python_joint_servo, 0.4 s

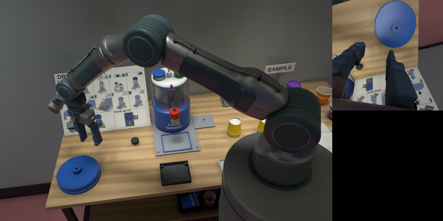R joints -48 61 68 2 47 90, 501 530 167, 3 6 -100, 68 73 6, 55. Torso joints 254. Base. Camera -355 441 936, 74 -22 -64, -33 -94 -6
arm.servo_j([-0.838, 1.061, 1.194, 0.029, 0.818, 1.570])
arm.gripper.move(0.055)
torso.move(0.254)
base.move(0.000, 0.000, 0.000)

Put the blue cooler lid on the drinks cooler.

arm.servo_j([-0.937, 1.247, 0.953, 0.018, 0.837, 1.446])
